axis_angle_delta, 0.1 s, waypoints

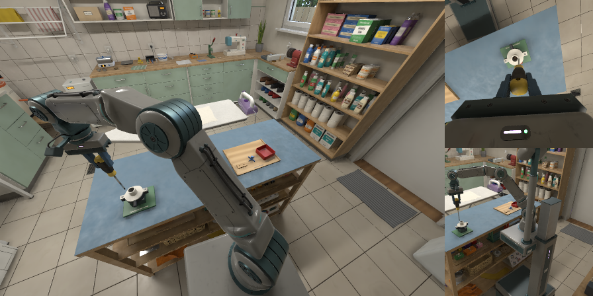R 461 429 294, -2 -1 -100, 17 99 -1, 31. Base. Head -18 44. Camera 2 126 707, 68 -22 -70, -30 -95 0

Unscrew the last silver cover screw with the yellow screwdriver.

position: -0.1 0.4 0.0; rotation: -0.03 -0.02 -1.00 15.2; gripper: 2.1
base: 0.0 0.0 0.0
